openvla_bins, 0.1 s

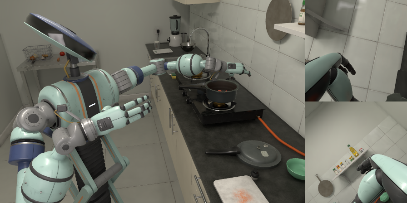R -68 3 767, 45 -38 81, 83 -14 -53, 96, tips 15 -12 123, 21 106 124, 4 106 125, -13 107 122. L 500 -139 1404, 57 33 75, -82 19 54, 48, tips 15 -4 124, 15 -89 124, 7 -44 74, -10 -40 66. Camera 815, -5 -89 -45

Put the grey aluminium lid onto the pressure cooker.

128 128 128 128 128 128 255 128 128 128 128 128 128 128 128 128 128 128 128 131 134 118 135 140 127 126 128 128 128 128 128 128 128 128 128 128 128 128
